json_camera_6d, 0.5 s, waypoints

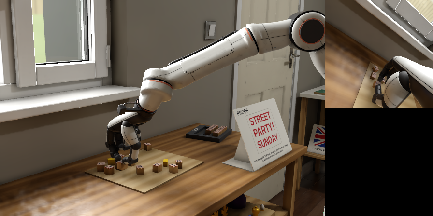R -122 170 1184, -1 98 21, -68 -16 72, 2, tips 24 49 155, 26 84 157, 9 61 94, -14 58 84, -30 58 76. Base. Camera 1218, 1 -98 -21
{"arm": {"position": [-0.122, 0.170, 1.184], "rotation": [-0.737, 0.131, -0.664, -0.676, -0.164, 0.718], "gripper": 0.002, "thumb": [0.024, 0.049, 0.155], "index": [0.026, 0.084, 0.157], "middle": [0.009, 0.061, 0.094], "ring": [-0.014, 0.058, 0.084], "little": [-0.030, 0.058, 0.076]}, "base": [0.000, 0.000, 0.000]}

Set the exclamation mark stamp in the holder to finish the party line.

{"arm": {"position": [-0.121, 0.165, 1.184], "rotation": [-0.736, 0.133, -0.664, -0.677, -0.162, 0.718], "gripper": 0.000, "thumb": [0.026, 0.061, 0.149], "index": [0.028, 0.072, 0.151], "middle": [0.009, 0.064, 0.090], "ring": [-0.015, 0.060, 0.080], "little": [-0.030, 0.059, 0.073]}, "base": [0.000, 0.000, 0.000]}
